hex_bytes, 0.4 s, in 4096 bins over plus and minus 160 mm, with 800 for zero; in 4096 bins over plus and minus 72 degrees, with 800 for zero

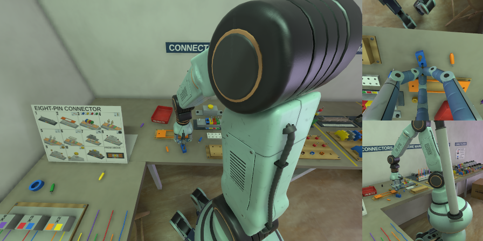R 9 536 381, 1 100 -1, -88 1 47, 0, tips 0 -8 146, 7 4 146, -7 4 146. Base. Head -45 45. Camera 609, 0 71 71, 100 0 0

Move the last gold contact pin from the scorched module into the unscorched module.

7F77FB867800800800FFF8008008008008008007FA7F27F7800800800800800
